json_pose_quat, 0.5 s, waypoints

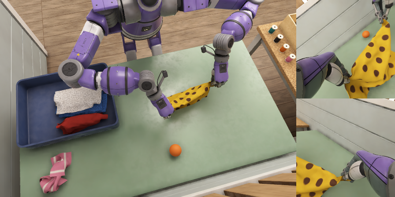R 510 -11 152, -5 23 -97, 96 26 1, 0, tips 12 46 124, 21 49 125, 2 50 127, -12 47 122. L 417 254 133, 0 0 -100, -100 9 0, 0, tips 13 -39 125, 20 -51 126, 3 -50 125, -13 -47 122. Base. Camera 766 -184 1040, -36 10 -93, 25 97 1
{"right": {"position": [0.510, -0.011, 0.152], "rotation": [0.091, -0.602, -0.789, -0.079], "gripper": 0.000, "thumb": [0.012, 0.046, 0.124], "index": [0.021, 0.049, 0.125], "middle": [0.002, 0.050, 0.127], "ring": [-0.012, 0.047, 0.122]}, "left": {"position": [0.417, 0.254, 0.133], "rotation": [0.001, 0.674, -0.739, 0.000], "gripper": 0.000, "thumb": [0.013, -0.039, 0.125], "index": [0.020, -0.051, 0.126], "middle": [0.003, -0.050, 0.125], "ring": [-0.013, -0.047, 0.122]}, "base": [0.000, 0.000, 0.000]}

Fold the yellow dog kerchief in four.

{"right": {"position": [0.541, 0.013, 0.119], "rotation": [0.080, -0.583, -0.807, -0.058], "thumb": [0.018, 0.073, 0.112], "index": [0.019, 0.032, 0.117], "middle": [0.005, 0.040, 0.121]}, "left": {"position": [0.434, 0.270, 0.099], "rotation": [0.001, 0.685, -0.728, 0.000], "thumb": [0.018, -0.068, 0.112], "index": [0.020, -0.033, 0.118], "middle": [0.004, -0.043, 0.121], "ring": [-0.013, -0.048, 0.122]}}
